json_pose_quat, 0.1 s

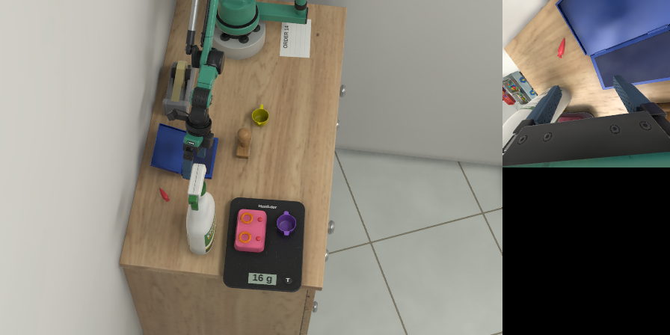R 424 -41 66, 36 -7 -93, -91 21 -36, 76. Camera 1365 193 1698, -50 -6 -86, -12 99 1
{"arm": {"position": [0.424, -0.041, 0.066], "rotation": [0.119, -0.612, 0.769, -0.141], "gripper": 0.076}}

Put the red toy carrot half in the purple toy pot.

{"arm": {"position": [0.433, -0.053, 0.063], "rotation": [0.115, -0.555, 0.817, -0.107]}}
